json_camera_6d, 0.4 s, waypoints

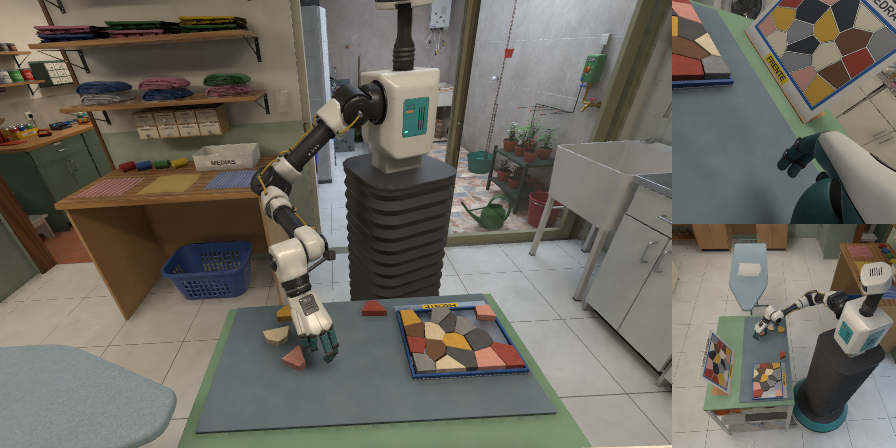R -34 281 722, 6 86 50, 52 40 -75, 58, tips 15 11 125, 24 83 125, 6 84 125, -10 40 66, -22 39 59. Base. Camera 674, -6 -87 -49
{"arm": {"position": [-0.034, 0.281, 0.722], "rotation": [0.851, -0.302, 0.429, 0.522, 0.401, -0.753], "gripper": 0.058, "thumb": [0.015, 0.011, 0.125], "index": [0.024, 0.083, 0.125], "middle": [0.006, 0.084, 0.125], "ring": [-0.010, 0.040, 0.066], "little": [-0.022, 0.039, 0.059]}, "base": [0.000, 0.000, 0.000]}

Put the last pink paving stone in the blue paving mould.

{"arm": {"position": [-0.100, 0.297, 0.729], "rotation": [0.685, -0.395, 0.612, 0.726, 0.302, -0.618], "gripper": 0.062, "thumb": [0.015, 0.008, 0.124], "index": [0.023, 0.085, 0.125], "middle": [0.006, 0.086, 0.125], "ring": [-0.010, 0.040, 0.066], "little": [-0.021, 0.039, 0.060]}, "base": [0.000, 0.000, 0.000]}
